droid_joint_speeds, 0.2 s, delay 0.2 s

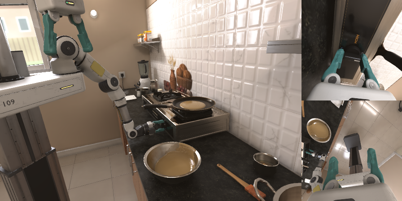R joints 47 49 91 96 131 -87 -132, 454 -88 554, 0 0 -100, 0 -100 0, 72. L joints 74 129 18 48 -38 -80 80, 337 537 68, 69 73 1, 0 -1 100, 37. Torso joints 953. Camera 772 -334 543, -47 83 -30, 88 47 -8

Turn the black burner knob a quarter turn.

[-0.01, 0.00, -0.01, -0.01, 0.00, 0.00, 0.00, 0.00, 0.09, 0.04, 0.11, -0.03, -0.15, 0.06, 0.94, 0.99, 0.000]
